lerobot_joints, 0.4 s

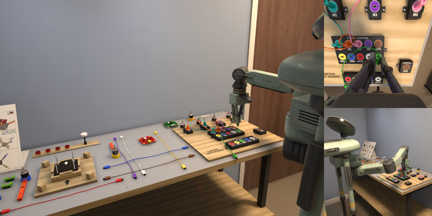R joints 68 101 -78 99 -77 100 -146, 702 -147 91, 0 1 -100, -1 -100 -1, 12. Torso joints 592. Base. Camera -172 634 539, 88 -35 -31, -38 -92 -5
{"j1.pos": 68.4, "j2.pos": 101.1, "j3.pos": -77.8, "j4.pos": 99.4, "j5.pos": -76.6, "j6.pos": 99.8, "j7.pos": -145.8, "grip.pos": 10, "t1.pos": 591.5, "forward.pos": 0.0, "left.pos": 0.0, "turn_left.pos": 0.0}

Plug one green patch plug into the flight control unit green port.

{"j1.pos": 72.4, "j2.pos": 99.2, "j3.pos": -77.7, "j4.pos": 106.4, "j5.pos": -80.5, "j6.pos": 95.2, "j7.pos": -143.7, "grip.pos": 6, "t1.pos": 591.5, "forward.pos": 0.2, "left.pos": 0.2, "turn_left.pos": 0.0}
